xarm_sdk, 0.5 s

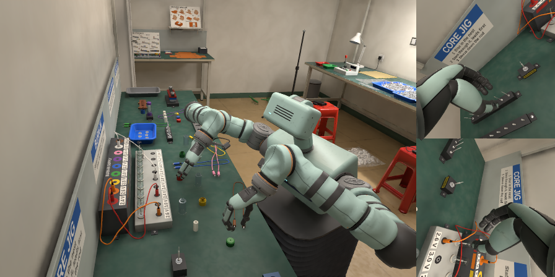R 581 -103 222, 33 -34 -88, 76 65 3, 26, tips 13 19 105, 20 59 105, 6 58 105. L 569 187 238, 0 0 -100, -99 14 0, 21, tips 13 -22 105, 20 -56 105, 5 -56 106. Base. Camera 923 608 747, -46 -76 -45, -87 50 5
right.set_servo_cartesian([581.2, -103.4, 222.4, 178.2, 28.4, 130.0])
right.set_gripper_position(279)
right.move_thumb(12.7, 19.5, 104.5)
right.move_index(20.0, 58.7, 105.1)
right.move_middle(5.6, 58.5, 105.0)
left.set_servo_cartesian([568.6, 187.0, 237.9, 179.9, -0.1, -98.1])
left.set_gripper_position(223)
left.move_thumb(12.9, -22.1, 104.8)
left.move_index(20.1, -56.1, 105.2)
left.move_middle(5.2, -55.7, 105.6)
base.move(0.0, 0.0, 0.0)

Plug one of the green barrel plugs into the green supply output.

right.set_servo_cartesian([581.4, -102.7, 222.3, 178.2, 28.4, 130.0])
right.set_gripper_position(277)
right.move_thumb(12.6, 19.6, 104.5)
right.move_index(20.0, 58.8, 105.1)
right.move_middle(5.6, 58.5, 104.9)
left.set_servo_cartesian([568.7, 187.8, 237.6, 179.9, -0.1, -98.1])
left.move_thumb(12.2, -22.5, 104.5)
left.move_index(20.1, -56.9, 105.3)
base.move(2.8, -24.4, -1.7)
